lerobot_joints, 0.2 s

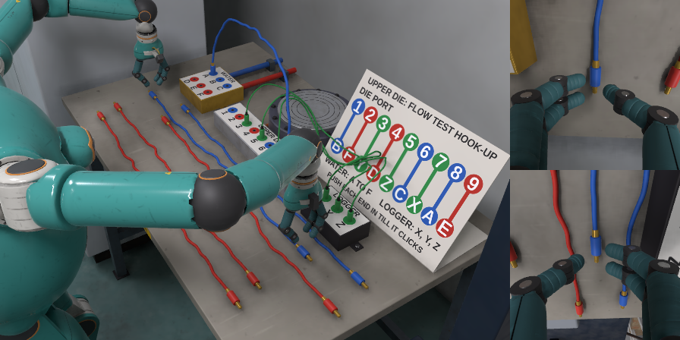R joints 95 70 -94 85 99 -74 31, 526 -348 927, 1 -6 -100, 100 3 1, 23, tips 0 -21 145, 12 19 147, -12 19 146. L joints 83 77 -80 81 95 -79 22, 508 430 924, 0 6 -100, -100 -1 0, 19, tips 0 17 144, 12 -18 146, -12 -19 146. Torso joints 478. Base. Camera -18 -1030 1830, 40 65 -64, 85 -53 0
{"right_j1.pos": 95.3, "right_j2.pos": 70.0, "right_j3.pos": -94.4, "right_j4.pos": 84.5, "right_j5.pos": 99.3, "right_j6.pos": -74.2, "right_j7.pos": 30.9, "right_grip.pos": 18, "right_thumb_x.pos": 0.0, "right_thumb_y.pos": -20.5, "right_thumb_z.pos": 145.4, "right_index_x.pos": 11.5, "right_index_y.pos": 19.2, "right_index_z.pos": 146.7, "right_middle_x.pos": -11.5, "right_middle_y.pos": 19.4, "right_middle_z.pos": 146.5, "left_j1.pos": 83.0, "left_j2.pos": 77.1, "left_j3.pos": -80.3, "left_j4.pos": 81.3, "left_j5.pos": 95.3, "left_j6.pos": -79.4, "left_j7.pos": 22.5, "left_grip.pos": 15, "left_thumb_x.pos": 0.0, "left_thumb_y.pos": 17.5, "left_thumb_z.pos": 144.4, "left_index_x.pos": 11.5, "left_index_y.pos": -18.3, "left_index_z.pos": 146.2, "left_middle_x.pos": -11.5, "left_middle_y.pos": -18.9, "left_middle_z.pos": 146.0, "t1.pos": 477.5, "forward.pos": 0.0, "left.pos": 0.0, "turn_left.pos": 0.0}

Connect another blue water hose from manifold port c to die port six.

{"right_j1.pos": 94.3, "right_j2.pos": 67.9, "right_j3.pos": -96.9, "right_j4.pos": 84.1, "right_j5.pos": 98.0, "right_j6.pos": -71.2, "right_j7.pos": 32.2, "right_grip.pos": 18, "right_thumb_x.pos": 0.0, "right_thumb_y.pos": -21.3, "right_thumb_z.pos": 145.6, "right_index_x.pos": 11.5, "right_index_y.pos": 19.3, "right_index_z.pos": 146.5, "right_middle_x.pos": -11.5, "right_middle_y.pos": 19.1, "right_middle_z.pos": 146.5, "left_j1.pos": 81.1, "left_j2.pos": 75.8, "left_j3.pos": -81.3, "left_j4.pos": 81.8, "left_j5.pos": 93.4, "left_j6.pos": -76.8, "left_j7.pos": 24.3, "left_grip.pos": 17, "left_thumb_x.pos": 0.0, "left_thumb_y.pos": 20.4, "left_thumb_z.pos": 145.4, "left_index_x.pos": 11.5, "left_index_y.pos": -19.3, "left_index_z.pos": 147.1, "left_middle_x.pos": -11.5, "left_middle_y.pos": -18.8, "left_middle_z.pos": 146.9, "t1.pos": 477.1, "forward.pos": 0.0, "left.pos": 0.0, "turn_left.pos": 0.0}
